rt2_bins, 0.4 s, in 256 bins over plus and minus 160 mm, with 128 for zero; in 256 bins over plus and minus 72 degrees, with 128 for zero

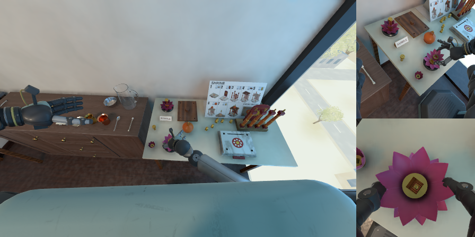R 451 38 94, 52 29 -80, 49 -87 0, 69, tips 0 -47 145, 23 98 133, 0 41 147, -23 98 134. L 424 371 463, 50 -69 -52, -75 -65 15, 126, tips 0 76 145, 23 -74 147, 0 -74 147, -23 -74 147. Base. Camera 124 0 838, 56 -2 -83, -3 -100 0

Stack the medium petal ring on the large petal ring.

0 128 127 112 128 129 128 144 128 128 128 128 128 128 128 128 128 128 128 128 128 128 128 128 128 128 0 128 128 128 128 128 128 128 128 128 128 128 128 128 128 128
